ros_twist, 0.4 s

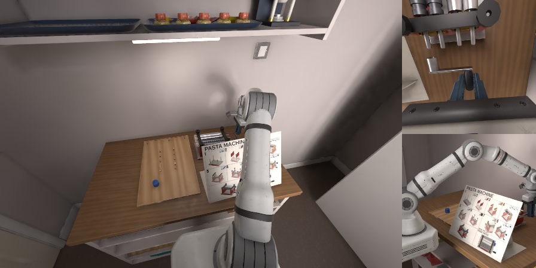R 684 -243 967, 0 3 -100, 100 1 0, 17. Base. Camera 6 135 1608, 73 -14 -67, -18 -98 0

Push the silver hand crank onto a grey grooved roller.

twist: {linear: {x: -0.001, y: 0.019, z: 0.003}, angular: {x: 0.00, y: -0.02, z: 0.00}}
gripper: {position: 0.000}
cmd_vel: {linear: {x: 0.000, y: 0.000}, angular: {z: 0.000}}
